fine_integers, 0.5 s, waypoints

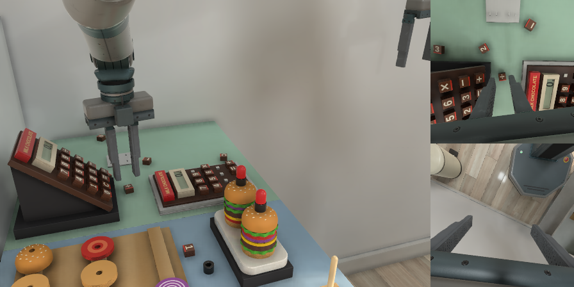R 317 -307 201, 0 0 -100, 0 100 0, 128. L 446 540 51, 0 0 -100, -15 -99 0, 29. Base. Camera -257 807 460, 74 -52 -43, -58 -81 0
31670,-30682,20088,-3,-31400,29,12800,44556,54024,5064,31294,-2332,11,2911,0,0,0

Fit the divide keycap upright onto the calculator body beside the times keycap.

31703,-30654,20081,2,-31407,14,12800,44525,53993,3693,31357,-2337,68,2311,-11,2,-2
